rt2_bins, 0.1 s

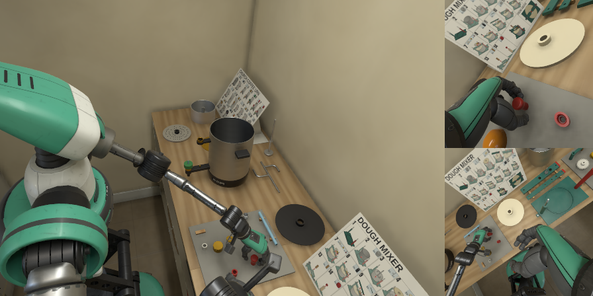R 377 -338 376, 5 79 -61, 48 -56 -68, 30, tips 15 24 125, 24 69 125, 6 69 125, -10 40 66, -22 39 60. L 556 -120 32, 0 1 -100, -86 52 1, 36, tips 15 -20 125, 23 -71 126, 6 -72 125, -10 -40 66, -22 -39 60. Base. Camera 215 -615 1034, 27 72 -64, 95 -30 6

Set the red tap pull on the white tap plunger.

0 128 128 128 128 128 128 176 128 128 128 128 128 128 128 128 128 128 128 128 128 128 128 128 128 128 128 128 128 186 128 128 128 128 129 128 128 129 128 128 128 128 128 128 128 128 128 128
